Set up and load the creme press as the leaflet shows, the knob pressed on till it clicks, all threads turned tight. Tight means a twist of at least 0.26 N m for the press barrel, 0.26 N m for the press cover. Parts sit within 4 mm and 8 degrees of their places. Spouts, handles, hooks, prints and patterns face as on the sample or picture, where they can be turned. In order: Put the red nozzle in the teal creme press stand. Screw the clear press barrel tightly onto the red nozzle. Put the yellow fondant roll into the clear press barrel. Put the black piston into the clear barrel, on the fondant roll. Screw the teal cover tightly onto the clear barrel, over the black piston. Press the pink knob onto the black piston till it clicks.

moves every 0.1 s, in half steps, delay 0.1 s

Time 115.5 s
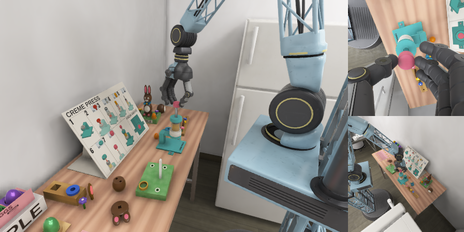C527 R506587464494600493419499558029t500473676i530532678m500525679r470533678e569437411

R500510500
R500506500
hold
hold
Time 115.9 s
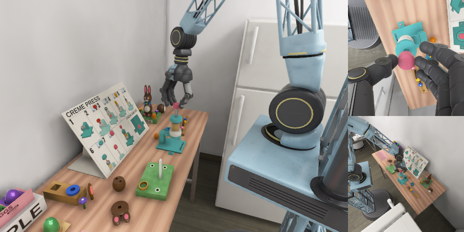C527 R506589464494600493419499558029t500473676i530532678m500526679r470533678e568437412

Rt500500499m500499500
Rt500500501m500499500
Rt500499500i500501500m500501500
Rr500501500
R500502500500502500500t500499500i500502500m500501500r500502500
R500500500t500499500i500502500m500501500r500503500
R500488500508500493500t500494500i500505500m500505500r500506500
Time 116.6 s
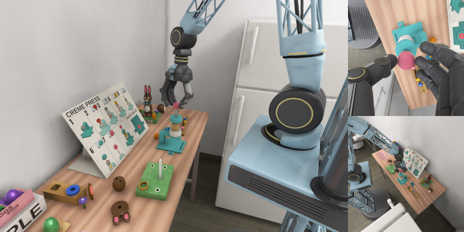C527 R506589464494600493419499559033t500472677i530533678m500527679r470535679e568437412

R498476499514498488500t500491499i500505500m500508499r500504500
R497468498513498489500t500493499m500506499r500502500
R497470500t500497499i500501500m500503499r500499499
R491478509i500499501r500498500
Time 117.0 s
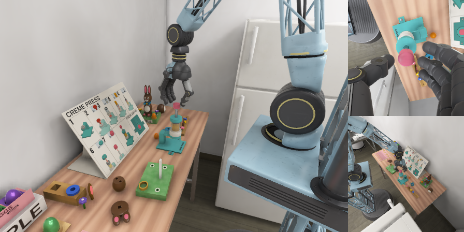C527 R506584464500600500419500558046t500464676i530538678m500534678r470539678e570436408

R481486513i500498500r500497500
R469496519i500497500r500497500
R464504526i500497500r500497500
R471510523i500497500
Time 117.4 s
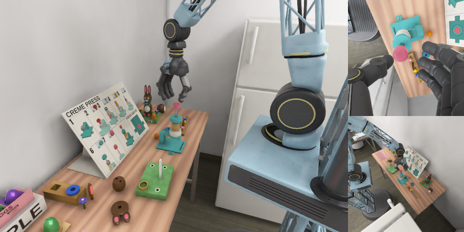C527 R501582467500600500419500558046t500464676i530536678m500534678r470535678e566437410

R481512516
R491508506r500499500
hold
hold
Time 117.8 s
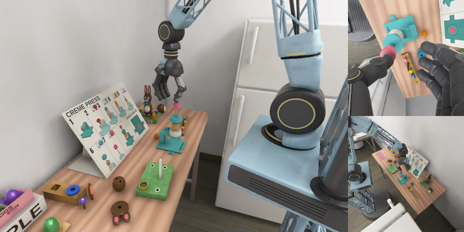C527 R497583470500600500419500558046t500465676i530534678m500534678r470534678e563439412

hold
R500524500
R500546500
hold
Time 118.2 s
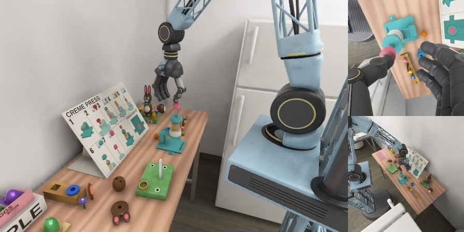C527 R498585469501600500419501558044t500467674i530534678m500534678r470534678e561439413

R500530503t500497503
Rt500496504
Rt500495504
R499528502t500495504
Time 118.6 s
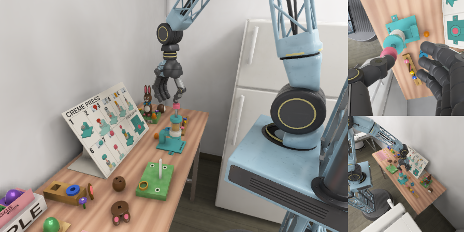C527 R498585469503600498419503558044t500467674i530534678m500534678r470534678e560440414

Rt500494504
R499526502t500492505i500502500m500502500r500502500
R500510500t500487504i500506500m500506500r500506500
R500490500t500482504i500509500m500509500r500509500
